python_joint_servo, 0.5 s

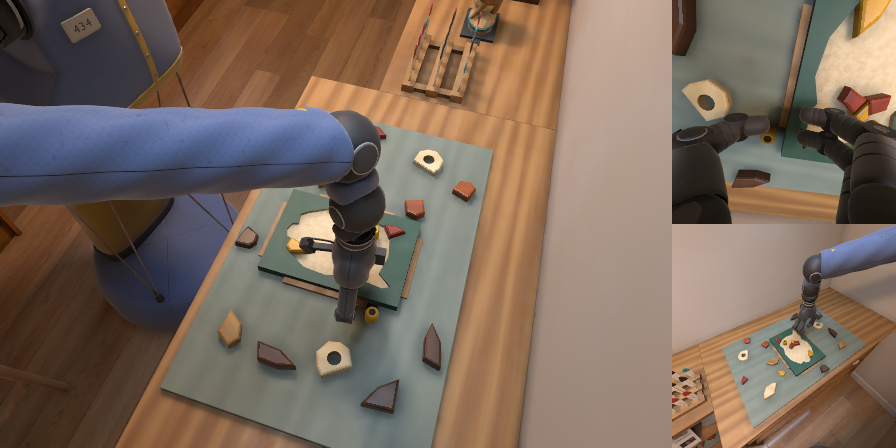R joints 116 30 -126 98 -65 19 48, 810 -198 61, 0 0 -100, -29 96 0, 34, tips 0 -29 159, 15 27 161, -15 27 160. Torso joints 611. Base. Camera 980 -578 893, -26 49 -83, 88 47 0
arm.servo_j([2.022, 0.531, -2.193, 1.712, -1.139, 0.327, 0.833])
arm.gripper.move(0.034)
arm.move_thumb(0.000, -0.029, 0.159)
arm.move_index(0.015, 0.027, 0.161)
arm.move_middle(-0.015, 0.027, 0.160)
torso.move(0.611)
base.move(0.000, 0.000, 0.000)

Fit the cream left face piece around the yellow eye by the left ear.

arm.servo_j([2.017, 0.637, -2.233, 1.653, -1.158, 0.317, 0.228])
arm.gripper.move(0.033)
arm.move_index(0.015, 0.028, 0.161)
